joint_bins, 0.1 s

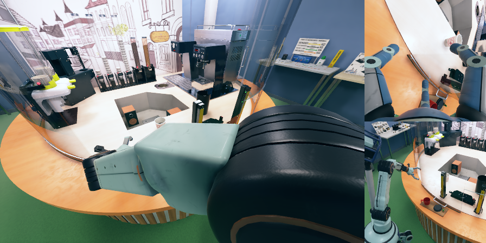R joints -58 17 105 105 -43 -19, 415 420 164, 71 11 -70, 48 -80 36, 115, tips 0 -66 147, 56 30 147, -57 33 147. Torso joints 149. Base. Camera 68 208 612, 79 -3 -62, -3 -100 0

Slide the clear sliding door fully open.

135 119 141 118 137 132 210 128 128 128 128 128 128 128 128 128 128 128 128 128
